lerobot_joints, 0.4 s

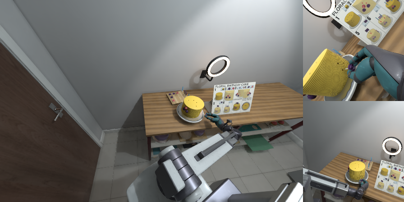R joints 91 71 75 76 -74 -11, 264 -544 943, 88 42 -20, 37 -90 -24, 20, tips 15 29 121, 23 63 123, 6 65 123, -8 29 64, -17 31 57. Torso joints 673. Base. Camera 24 131 1655, 62 -33 -71, -47 -88 0
{"j1.pos": 90.7, "j2.pos": 71.4, "j3.pos": 74.7, "j4.pos": 76.3, "j5.pos": -73.8, "j6.pos": -10.9, "grip.pos": 21, "thumb_x.pos": 15.3, "thumb_y.pos": 28.9, "thumb_z.pos": 121.3, "index_x.pos": 23.4, "index_y.pos": 62.8, "index_z.pos": 122.7, "middle_x.pos": 6.2, "middle_y.pos": 64.6, "middle_z.pos": 122.7, "ring_x.pos": -8.2, "ring_y.pos": 28.5, "ring_z.pos": 64.2, "little_x.pos": -17.0, "little_y.pos": 31.2, "little_z.pos": 56.7, "t1.pos": 672.7, "forward.pos": 0.0, "left.pos": 0.0, "turn_left.pos": 0.0}

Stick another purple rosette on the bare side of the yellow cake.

{"j1.pos": 90.6, "j2.pos": 71.3, "j3.pos": 74.1, "j4.pos": 76.3, "j5.pos": -73.8, "j6.pos": -10.7, "grip.pos": 6, "thumb_x.pos": 16.3, "thumb_y.pos": 38.4, "thumb_z.pos": 118.5, "index_x.pos": 22.6, "index_y.pos": 57.9, "index_z.pos": 121.6, "middle_x.pos": 6.1, "middle_y.pos": 59.7, "middle_z.pos": 120.8, "ring_x.pos": -8.6, "ring_y.pos": 28.7, "ring_z.pos": 62.4, "little_x.pos": -16.0, "little_y.pos": 31.3, "little_z.pos": 57.6, "t1.pos": 672.6, "forward.pos": 0.1, "left.pos": 0.0, "turn_left.pos": 0.0}
